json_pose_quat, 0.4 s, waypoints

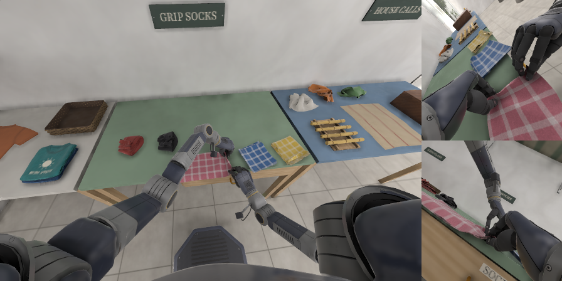R 410 -154 816, 77 30 -56, 52 20 83, 0, tips 13 41 125, 22 51 126, 1 50 127, -13 47 122, -28 49 109. L 514 -145 816, 0 -2 -100, -5 100 -2, 0, tips 13 -36 124, 20 -51 126, 2 -51 126, -12 -47 122, -28 -49 110. Base. Camera 106 -10 1491, 61 -7 -79, -12 -99 0
{"right": {"position": [0.410, -0.154, 0.816], "rotation": [0.265, 0.501, 0.726, 0.389], "gripper": 0.000, "thumb": [0.013, 0.041, 0.125], "index": [0.022, 0.051, 0.126], "middle": [0.001, 0.050, 0.127], "ring": [-0.013, 0.047, 0.122], "little": [-0.028, 0.049, 0.109]}, "left": {"position": [0.514, -0.145, 0.816], "rotation": [0.001, 0.026, -1.000, 0.010], "gripper": 0.000, "thumb": [0.013, -0.036, 0.124], "index": [0.020, -0.051, 0.126], "middle": [0.002, -0.051, 0.126], "ring": [-0.012, -0.047, 0.122], "little": [-0.028, -0.049, 0.110]}, "base": [0.000, 0.000, 0.000]}

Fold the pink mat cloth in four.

{"right": {"position": [0.410, -0.153, 0.819], "rotation": [0.273, 0.492, 0.739, 0.370], "thumb": [0.019, 0.075, 0.107], "index": [0.019, 0.031, 0.117], "middle": [0.006, 0.038, 0.120], "ring": [-0.013, 0.048, 0.122], "little": [-0.028, 0.050, 0.109]}, "left": {"position": [0.515, -0.143, 0.816], "rotation": [0.001, 0.030, -0.999, 0.009], "thumb": [0.019, -0.070, 0.109], "index": [0.019, -0.031, 0.117], "middle": [0.004, -0.039, 0.120]}}
